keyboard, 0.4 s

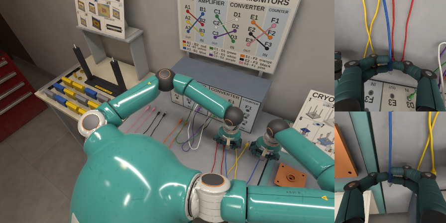R 342 833 455, 3 99 12, -84 -4 55, 3, tips 0 -11 129, 12 9 130, -12 10 131. L 195 806 502, 4 99 11, -94 0 34, 4, tips 0 12 129, 12 -9 130, -12 -10 131. Base. Camera 868, -7 74 67, 100 10 0

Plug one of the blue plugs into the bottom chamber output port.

R> r17 x3 L> x4
